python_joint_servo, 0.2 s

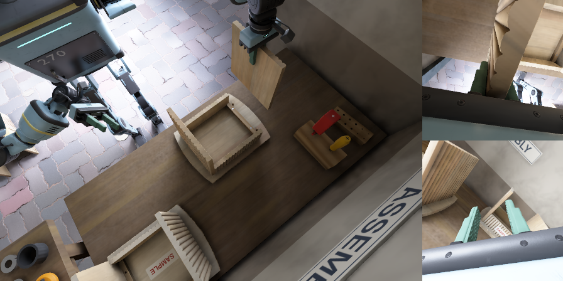R joints 74 27 -89 133 -35 -78 25, 446 14 249, 91 41 0, 24 -53 82, 44. L joints 139 66 -108 73 98 -96 11, 521 540 311, 4 0 -100, 8 -100 0, 18. Torso joints 434. Base. Camera 881 197 880, -32 12 -94, 51 86 -6
right.servo_j([1.296, 0.471, -1.552, 2.316, -0.614, -1.354, 0.429])
right.gripper.move(0.044)
left.servo_j([2.431, 1.145, -1.886, 1.274, 1.712, -1.670, 0.186])
left.gripper.move(0.018)
torso.move(0.434)
base.move(0.000, 0.000, 0.000)

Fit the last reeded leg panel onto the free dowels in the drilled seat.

right.servo_j([1.295, 0.473, -1.553, 2.318, -0.616, -1.354, 0.429])
left.servo_j([2.398, 1.152, -1.901, 1.256, 1.716, -1.644, 0.202])
left.gripper.move(0.000)
